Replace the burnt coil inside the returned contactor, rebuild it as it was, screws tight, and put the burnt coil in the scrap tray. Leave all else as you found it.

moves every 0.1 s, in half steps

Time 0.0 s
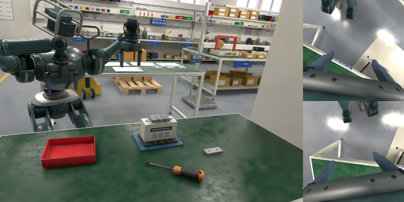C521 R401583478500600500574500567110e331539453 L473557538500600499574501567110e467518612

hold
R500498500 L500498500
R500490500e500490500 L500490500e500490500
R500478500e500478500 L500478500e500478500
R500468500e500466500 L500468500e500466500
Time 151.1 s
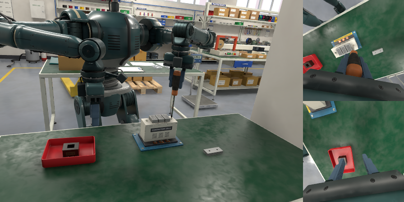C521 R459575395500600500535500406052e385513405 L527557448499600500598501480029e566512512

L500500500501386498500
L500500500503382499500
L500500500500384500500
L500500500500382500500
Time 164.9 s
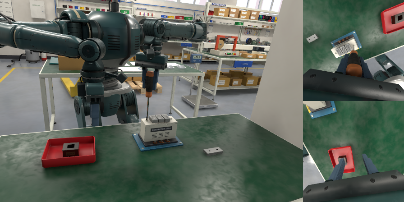C521 R459575395500600500535500406052e385513405 L501558438500600500408500540029e551504494

L500504500500618500500
L500504500500618500500
L500504500500618500500
L500504500499618502500
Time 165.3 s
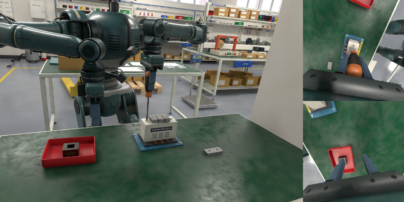C521 R459575395500600500535500406052e385513405 L501558438500600500472500596029e551506494

L501504498499618502500
L500504500500618500500
L498504499500618500500
L500504500499616502500
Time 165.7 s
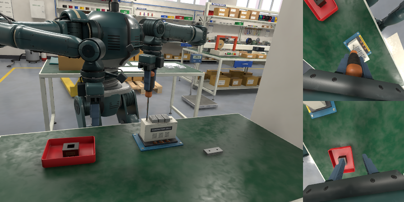C521 R459575395500600500535500406052e385513405 L501558438500600500555500583029e551508494

L500504500499618502500
L500504500499618502500
L498504499500618500500
L498504499500618500500
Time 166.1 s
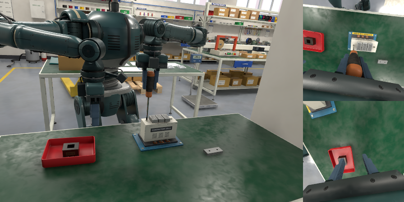C521 R459575395500600500535500406052e385513405 L501558438499600500599501511029e551510494

L500504500499618502500
L500504500499610502500
L500504500500568500500
L498504499500524500500
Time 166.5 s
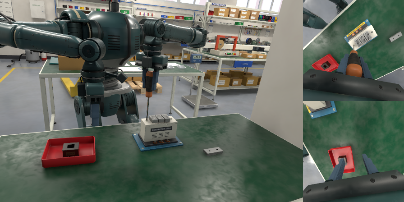C521 R459575395500600500535500406052e385513405 L501558438499600500587501451029e551510494

L500504500
hold
L500502500
L500498500500496500500
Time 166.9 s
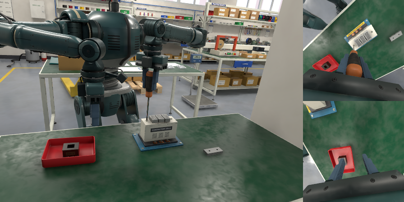C521 R459575395500600500535500406052e385513405 L501558438499600500587501450029e551511494

L500492500500486500500
L502490501500446500500
L502494501500404500500
L500500500500388500500
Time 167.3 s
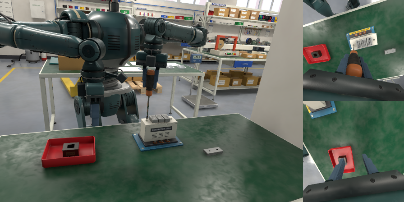C521 R459575395500600500535500406052e385513405 L501556438499600500599501487029e551509494

L500500500500386500500
L500500500500384500500
L500500500500382500500e498486499
L500500500500382500500
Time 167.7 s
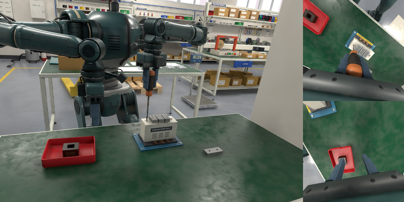C521 R459575395500600500535500406052e385513405 L501557438499600499566501575029e551508495

L500498500500382500500
L499500502500382500500
L500500500500384500500
L500500500500384500500
